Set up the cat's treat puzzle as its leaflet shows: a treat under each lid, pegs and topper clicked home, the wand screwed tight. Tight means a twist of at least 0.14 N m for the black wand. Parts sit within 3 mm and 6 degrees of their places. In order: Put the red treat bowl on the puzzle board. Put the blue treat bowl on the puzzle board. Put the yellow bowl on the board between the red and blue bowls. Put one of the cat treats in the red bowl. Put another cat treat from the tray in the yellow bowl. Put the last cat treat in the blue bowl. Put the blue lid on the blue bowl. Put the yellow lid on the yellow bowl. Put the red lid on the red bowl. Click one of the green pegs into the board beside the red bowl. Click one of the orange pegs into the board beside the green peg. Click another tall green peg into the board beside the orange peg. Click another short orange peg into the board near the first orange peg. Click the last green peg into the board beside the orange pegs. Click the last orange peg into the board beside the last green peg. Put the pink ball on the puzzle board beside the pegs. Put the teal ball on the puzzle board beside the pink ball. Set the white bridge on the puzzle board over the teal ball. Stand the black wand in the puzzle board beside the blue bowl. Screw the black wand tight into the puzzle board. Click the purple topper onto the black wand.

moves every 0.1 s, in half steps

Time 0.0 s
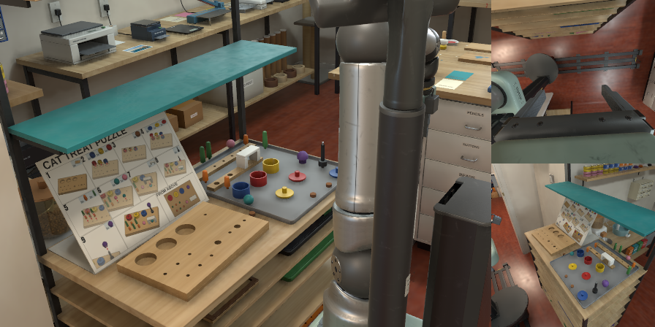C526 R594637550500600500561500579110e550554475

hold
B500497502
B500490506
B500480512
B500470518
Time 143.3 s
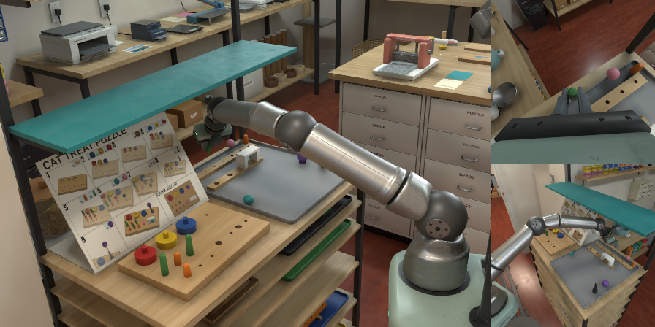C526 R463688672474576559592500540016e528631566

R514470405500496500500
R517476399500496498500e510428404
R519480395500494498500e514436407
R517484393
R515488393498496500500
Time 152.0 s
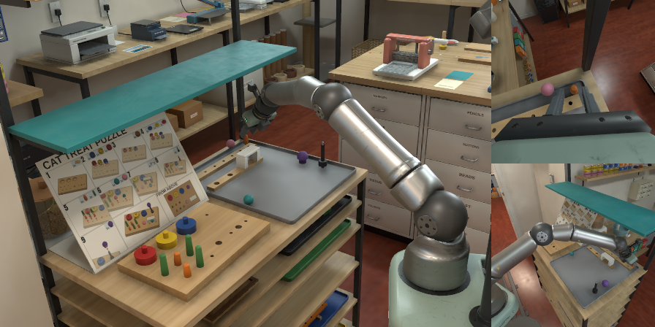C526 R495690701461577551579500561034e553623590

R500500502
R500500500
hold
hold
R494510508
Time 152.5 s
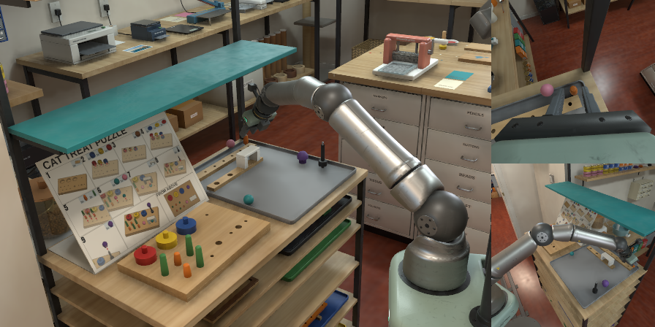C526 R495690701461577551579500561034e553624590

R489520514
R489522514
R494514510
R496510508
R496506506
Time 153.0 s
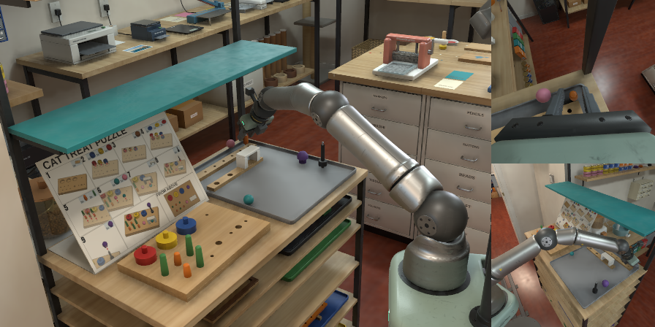C526 R493694704461577551579500561034e552630594

hold
hold
R500500500502500500466
hold
hold
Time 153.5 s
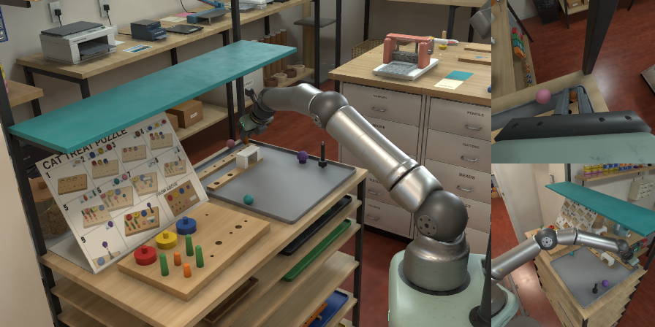C526 R493695704461576551579500561015e552630594

hold
R500498500
R500490500
R500480500
R500470500
R500466496
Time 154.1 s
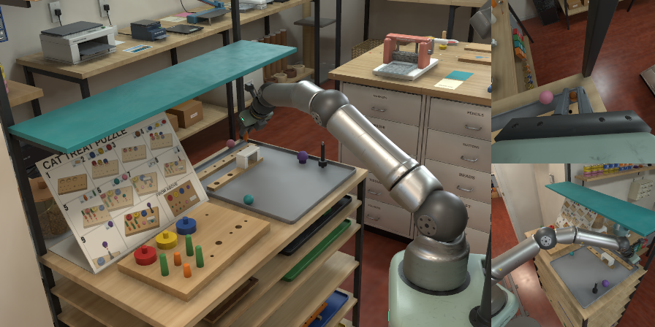C526 R493690704461576551579499561015e552629593

R499468476
R496472452500500502500
R493474430
R492476418e495432430
R490474405500500500500e497432422
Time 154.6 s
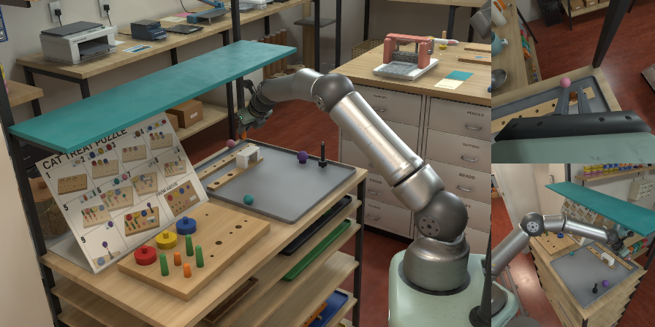C526 R491682687460576552579500561015e552614581

R486474399e504432418
R487472397500500500500e504440418
R483472397
R483476395
R483482395
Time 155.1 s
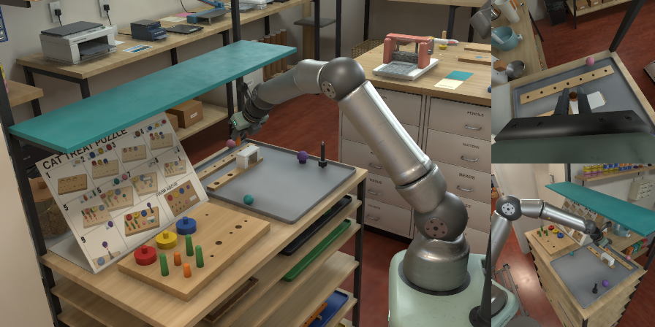C526 R487675658459575552579500561015e554598558

R483490393
R485496393498500498500
R485504393
R487508393
R487510393
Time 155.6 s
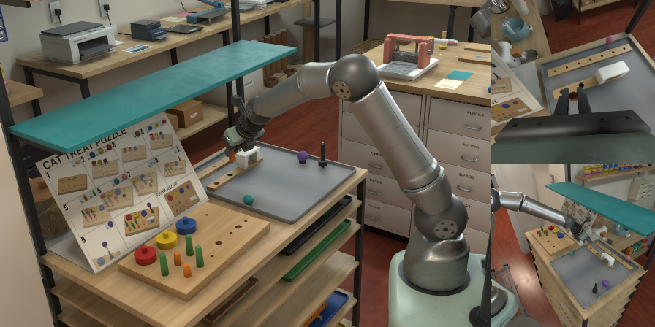C526 R483675629460576551579500561015e556590537

R487512393
R487512393
R487514393
R487514393
R487514393500500498500
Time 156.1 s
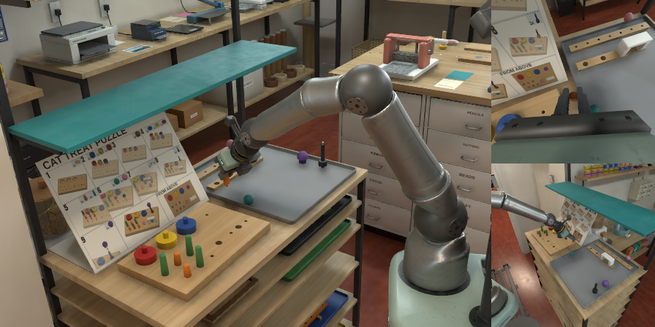C526 R480678599460576551579500561015e558589515

R489514393e502518408
R487516393e506522408
R487516391e510526412
R487516393e514528415
R487516393e516532417
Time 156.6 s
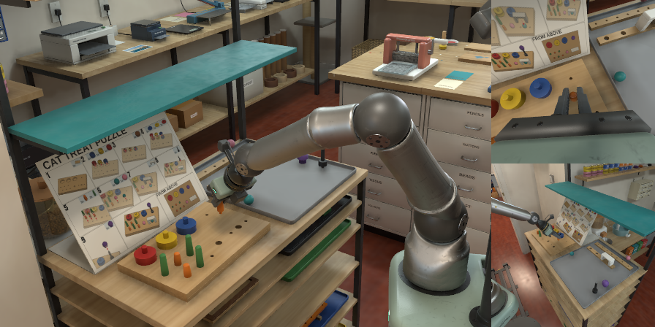C526 R476683569460576551579500561015e561595490

R489516395e518534419
R488516399498500500500e519536425
R488516403e519536433
R490514413
R491512426
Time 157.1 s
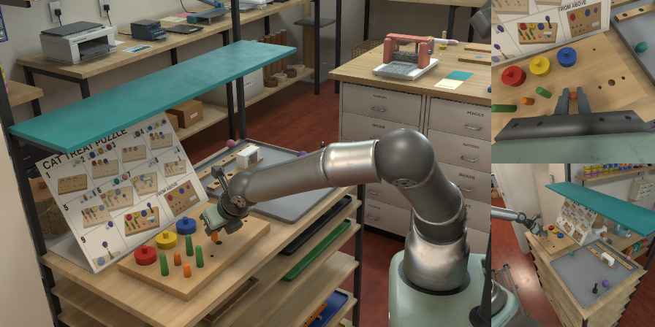C526 R474686543460576551579500561015e566605470

R491510442
R494508456
R497506476
hold
R500500500
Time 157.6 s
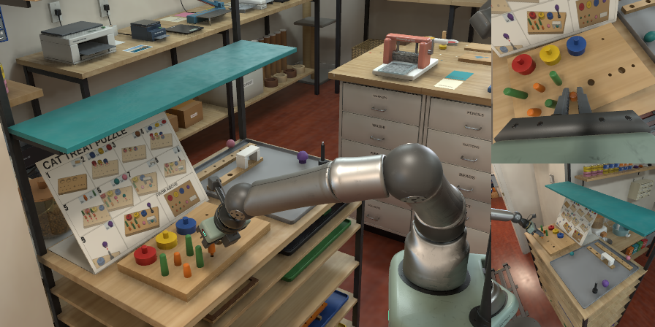C526 R472688535461577551579500561015e569609464

hold
hold
R498502502
R498504504502500498500
R498508502
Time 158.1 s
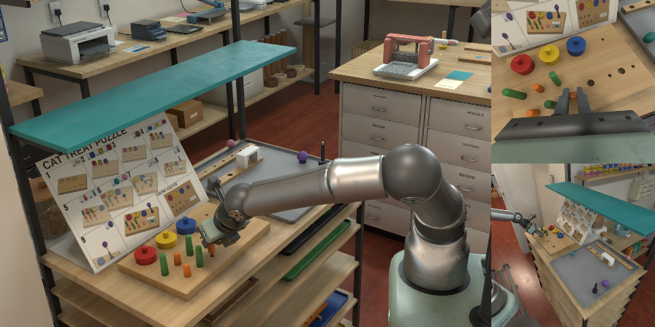C526 R472689536461576552579499561015e568609464

R500510500
R500508500
R500510500
R500514500
R500516500
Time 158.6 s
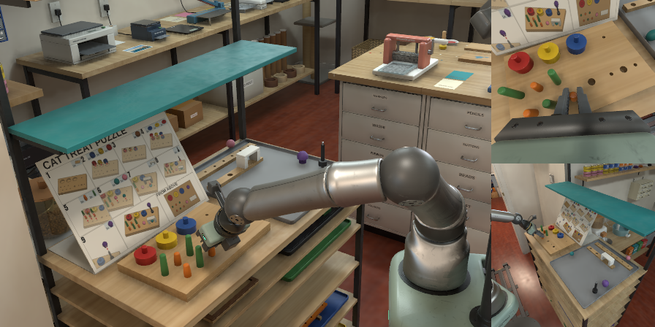C526 R472691536461576552579499561015e567610464

R500516502
R500518502
hold
hold
R500504500
R500498500
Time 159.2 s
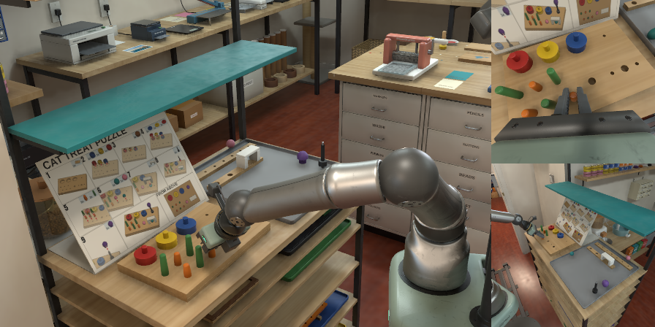C526 R472692536461576552579499561015e567611464

hold
hold
R500498500500500500514
hold
hold
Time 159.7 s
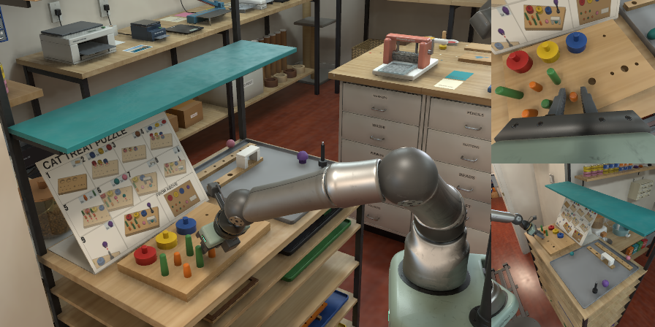C526 R472692536461576552579499561029e567611464

R502500500
R502494498
R504482494
R504474506
R499472532
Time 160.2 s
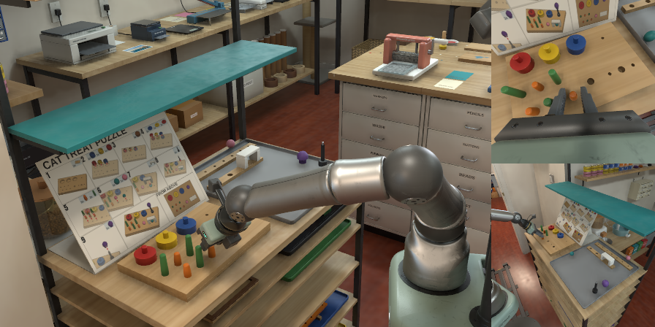C526 R473688536461576552579499561029e569609464

R495476562500496500500
R496480580500492500500
R502484594498490500500
R505486602498490500500
R507488606500490500500
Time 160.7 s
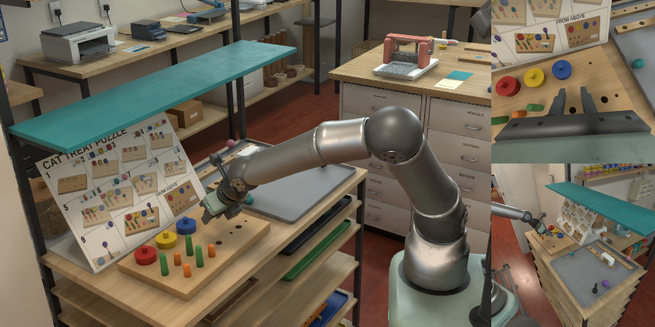C526 R473683558458577548575500566029e564597484

R509490605500490500500
R509492607498490500500
R509492609498490500500
R509494607500490500500
R509494603500490500500
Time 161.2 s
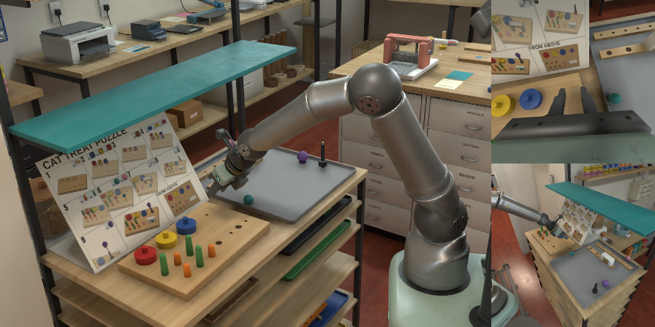C526 R475681588454577543568500573029e562587514

R509494603500490500500e502492594
R511496603500490500500
R512498601500490500500
R511498607500490500500
R511500609500490500500
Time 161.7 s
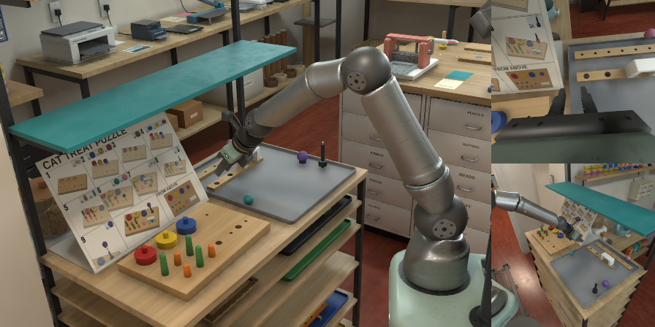C526 R477680616450578539561499580029e562587540

R513500609500490500500
R513500609500490500500
R511502607500490502500
R511506607500490502517e495536578
R511508607500490500500
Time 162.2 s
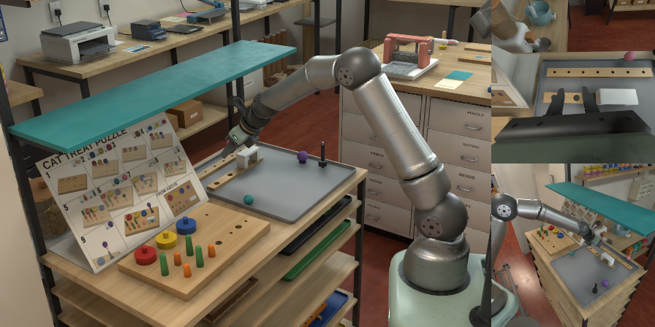C526 R481680646446577534553500585046e562594563

R509512607500490500500
R511516607500492502500
R509520605500490502500
R508522600502490502500
R508522594502490502500
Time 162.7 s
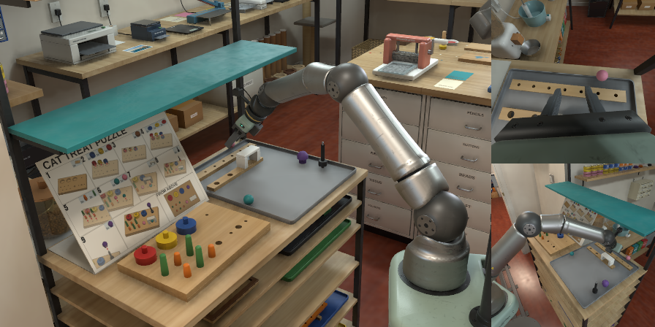C526 R483685675443577528544500590046e561611585

R504520584500490502500
R503520574500492502500
R499518558
R498512540502498500500
R497506518
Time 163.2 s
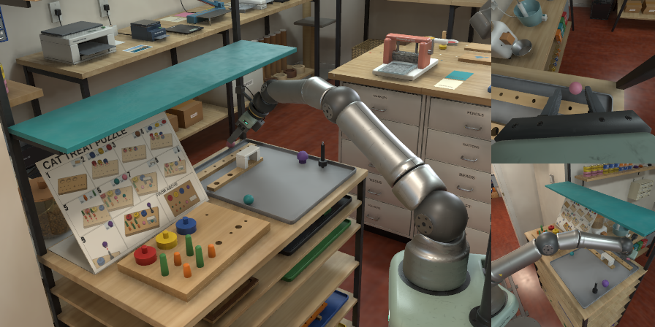C526 R483690693441577524538500592046e560630600

hold
hold
R500500500
R496504502
R488516505500500502500
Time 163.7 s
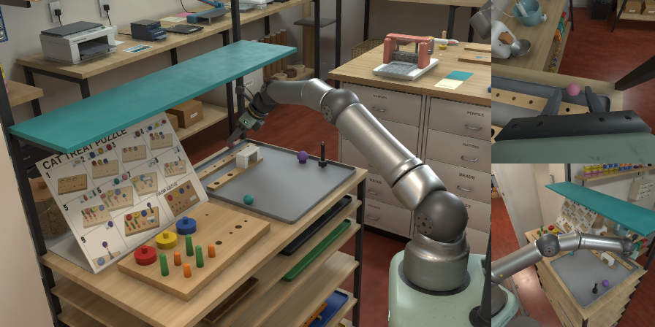C526 R483691693441577525538500592046e560631600

R482526507
R484524507
R488514505
R492510504
R496506502
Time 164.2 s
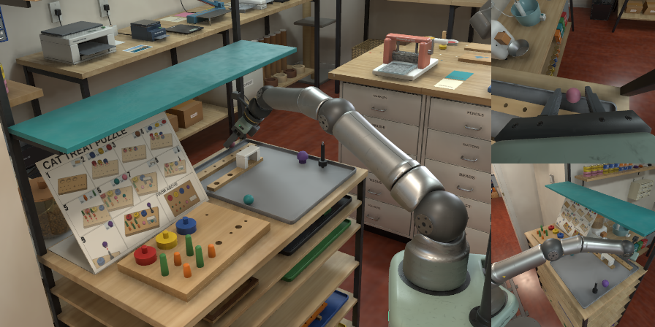C526 R479696695440576525538500592046e558638602

R498504500
R500500500500500500496
R500500500
hold
R500500500500500500496
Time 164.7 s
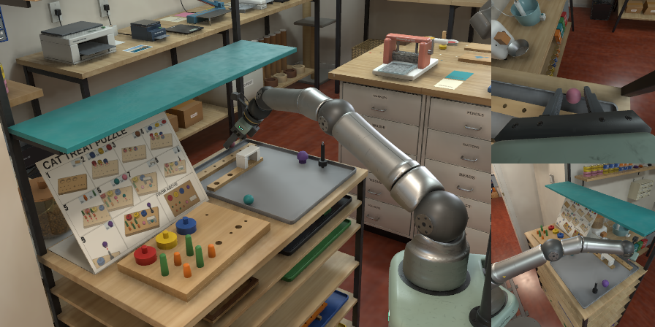C526 R479696695440576525538500592042e558639602

hold
R500500500500500500496
hold
R500500500500500500496
hold
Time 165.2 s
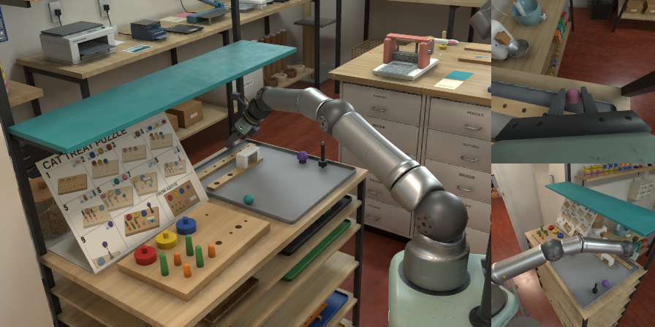C526 R479696695440576525538500592030e558639602

R500500500500500500496
hold
R500500500500500500496
hold
R500492500
R500482500
R500472500
R500466498
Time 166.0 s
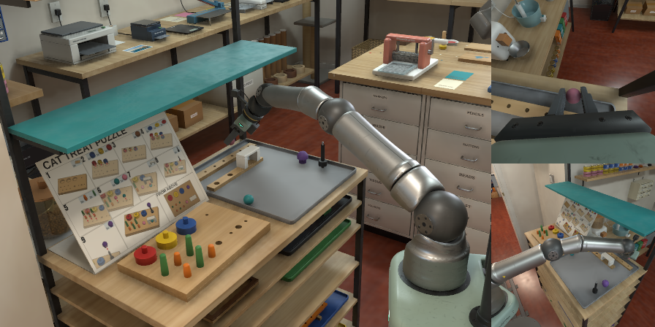C526 R479693695440577525538500592029e558638602

R497466476
R496472448
R494478420
R496484402
R495488392e505408426
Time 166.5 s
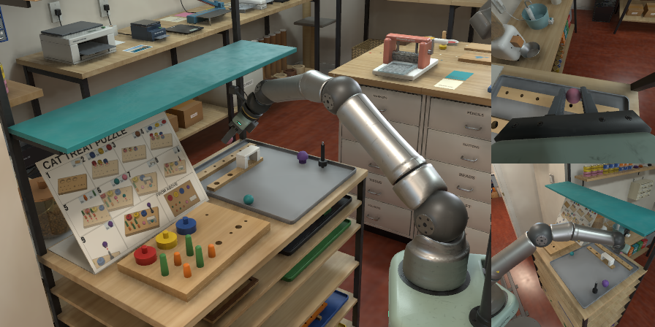C526 R478686679440576525538500592029e559617590

R497490392
R497496392
R497498392
R497498390
R499500392
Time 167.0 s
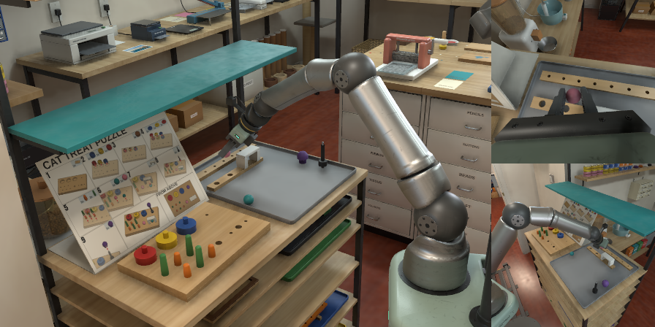C526 R477684649440576525538500592029e564598572

R501500392
R499502392
R499504392
R497506390
R497506390
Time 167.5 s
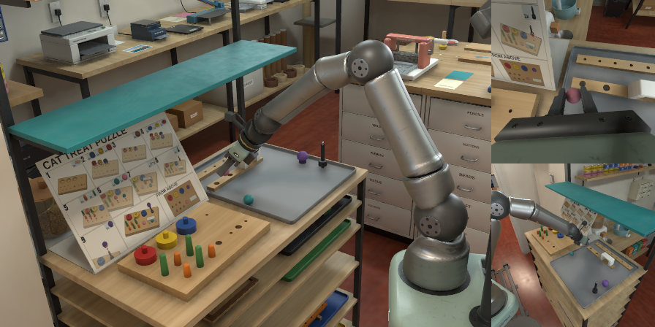C526 R477685618440576525538500592029e569588557

R497506392
R497506392
R497508392
R497508392
R497510394
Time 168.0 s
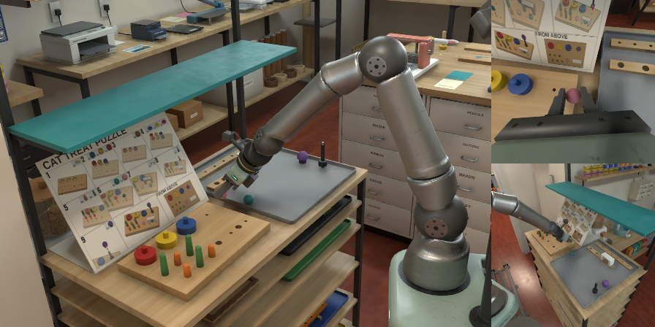C526 R476686588440576525538500592029e572583542

R499510398
R496512404
R496512406
R496514406
R498514410
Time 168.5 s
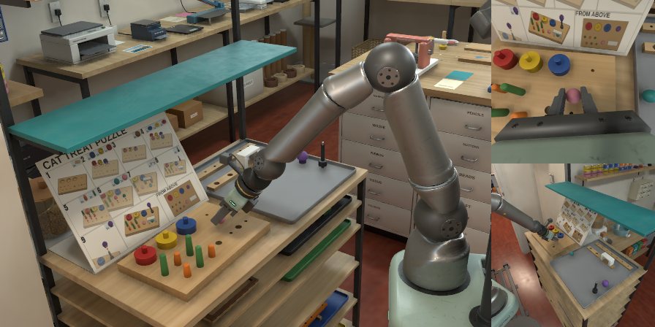C526 R476690562440576525538500592029e571582524

R498514420
R499512436
R500508464
hold
hold
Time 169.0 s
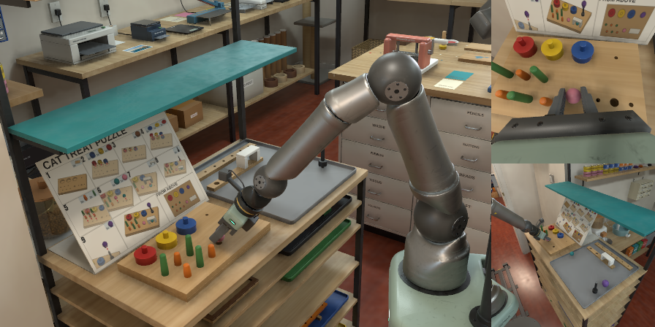C526 R475692548440576525538500592029e571583512

hold
R498504500
R496508502
R496510502
R500508500
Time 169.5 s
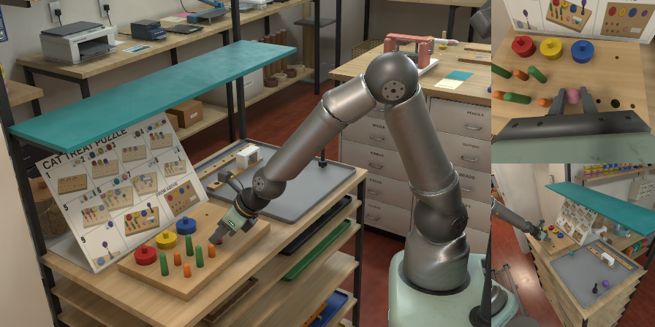C526 R475694548440576525538500592029e570584514

R500506498
hold
hold
hold
R500500500500500500514
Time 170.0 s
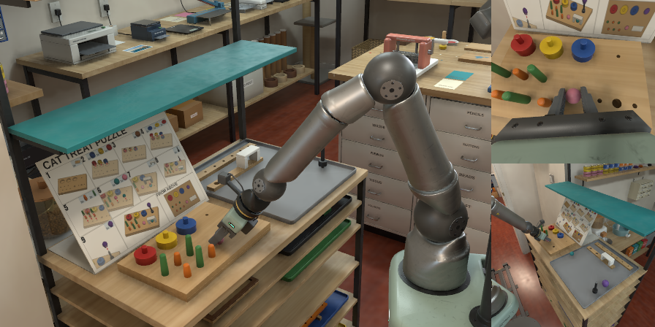C526 R475694548440576525538500592029e569584515

R500500500500500500511
hold
hold
R504492500
R508478498
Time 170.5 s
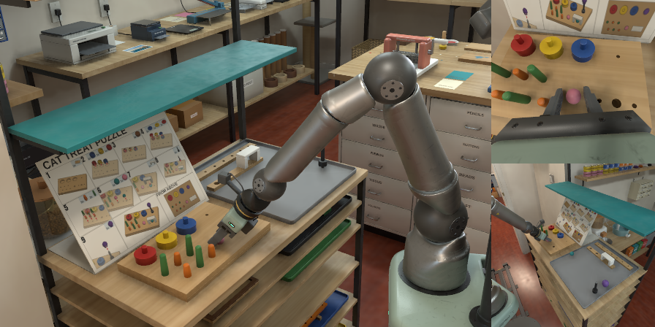C526 R475694548440576525538500592040e570584514

R512472499502496496500
R516472505504488490500
R517476515509482482500
R519482525511478478500
R517490531511474476500
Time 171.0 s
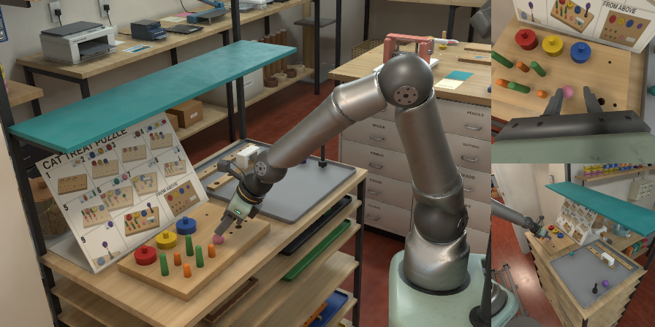C526 R479687551447582522525491596040e575583507

R518496541509472476500
R518500547509472478500
R518502553509472478500
R517504557507472478500
R515506559505470478500e471508525
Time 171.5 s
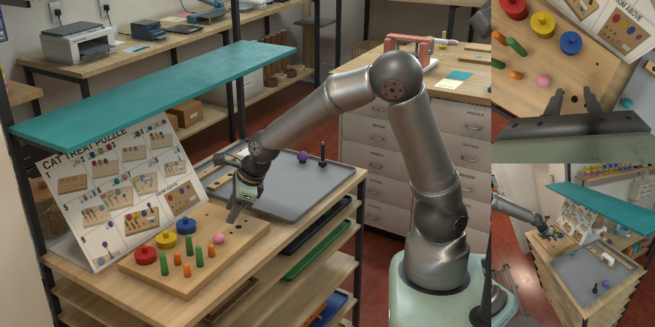C526 R484687564460590516496480598040e571583515

R517508563505470478500
R517508563505470480500
R517508565503470480506
R515508563503470480500
R515508563503468480500
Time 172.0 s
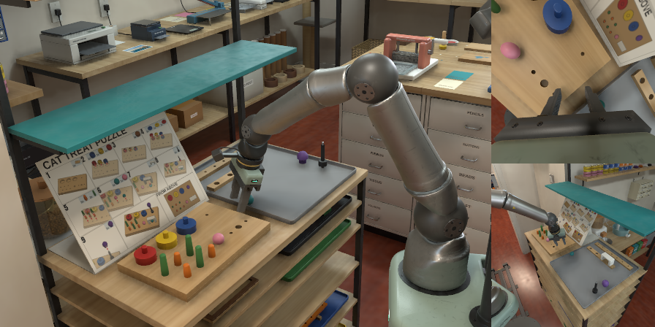C526 R489689582475596510463481591046e562587523

R517508561501468482500
R515510557499470482500
R516508551499468482500
R514508545499468482500e467524529
R514508541497468482500e467526527
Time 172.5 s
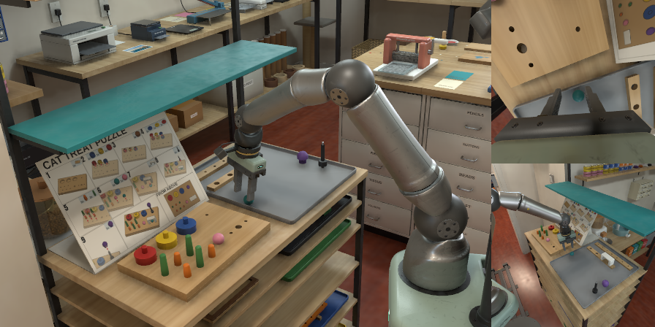C526 R493691597490599504435490575046e552592533

R511510531497470484500
R511508523497474488500
R509504514496482492500
hold
R500502500
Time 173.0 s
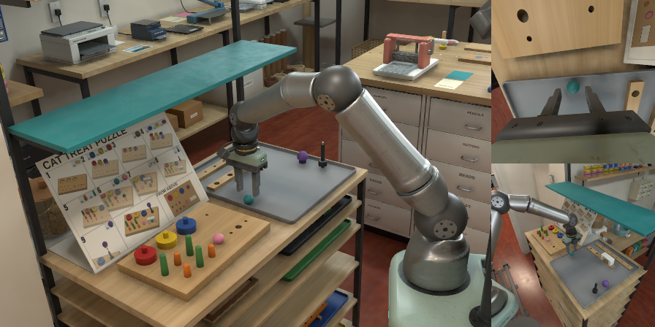C526 R496693602500600500420500561046e548596538

hold
hold
R502518502
R502534504
R500534502
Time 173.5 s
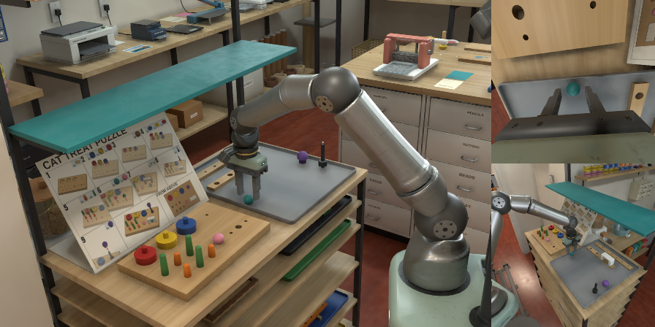C526 R496697602500600500421500561046e547597539

R500524500
R500516500
R500510500
hold
hold
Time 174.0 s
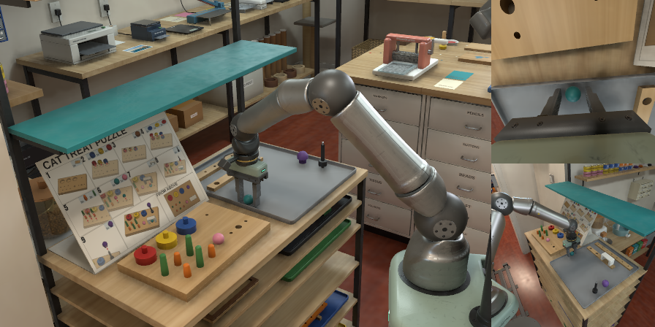C526 R496701602500600500421500561046e545599540

R500500500500500500496
hold
hold
R500500500500500500496
hold
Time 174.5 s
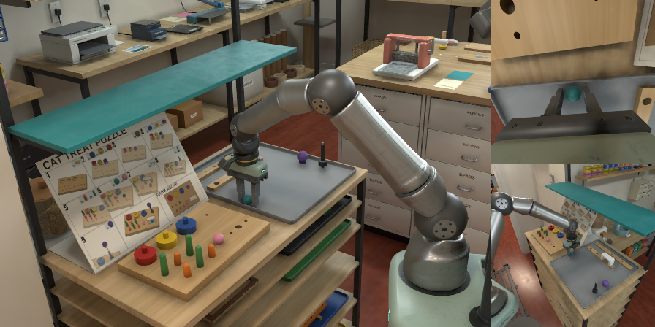C526 R496701602500600500421500561038e545599540

R500500500500500500496
hold
R500500502500500500496
hold
R500500500500500500496
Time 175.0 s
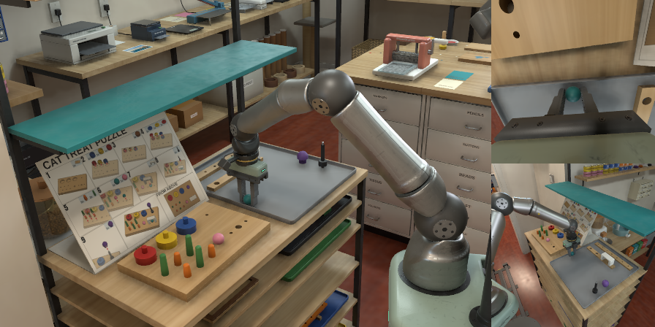C526 R496701603500600500421500561029e545599540

hold
R500500500500500500496
R500498500
R500490500
R500480500
R500470500
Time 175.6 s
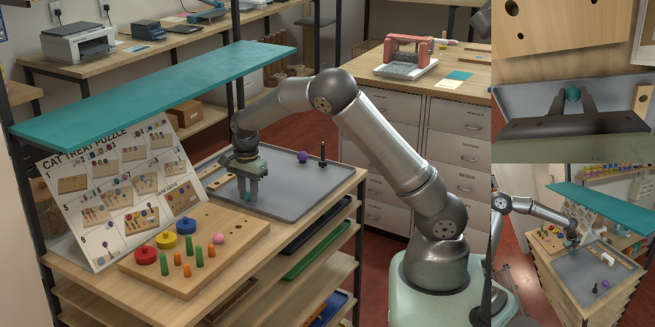C526 R496698602500600500421500561029e546598540

R500466494
R495470470e511486474
R489476443
R484484419
R484492405500500498500
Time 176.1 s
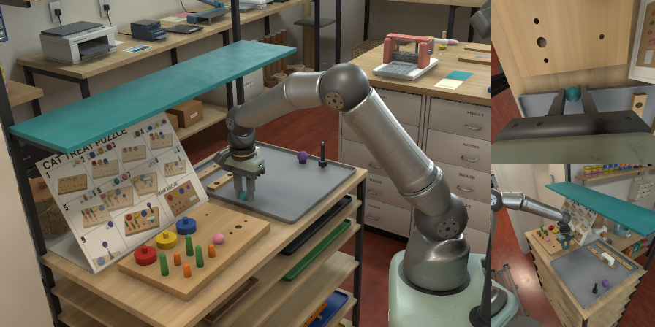C526 R493691589500600500421500561029e551593532

R482500399
R482508399
R484514411e510496458
R485514429e504500466
R492510460e501500482
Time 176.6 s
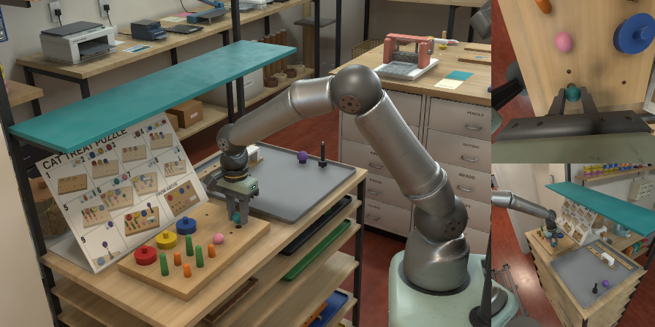C526 R489694565500600500421500561029e554591521

hold
hold
R500500500
hold
R500504500
R500510500
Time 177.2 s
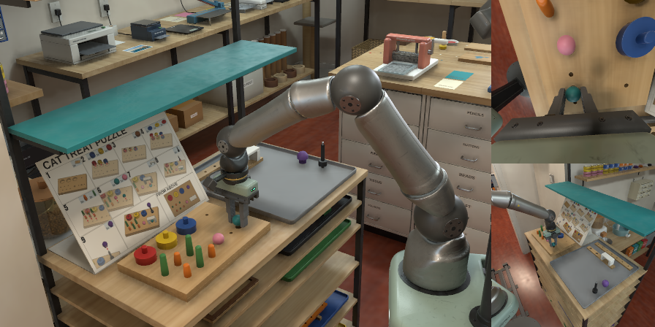C526 R489694565500600500421500561029e554591520

R500512502
R500510502
R500506500
hold
hold
R500500500500500500515
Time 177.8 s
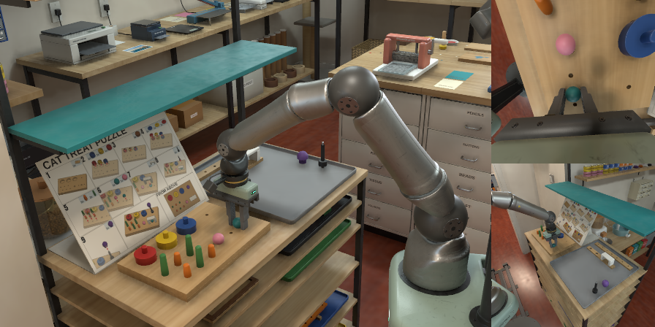C526 R489696565500600500421500561029e553592521

R500500500500500500511
hold
hold
R500490500
R500472500
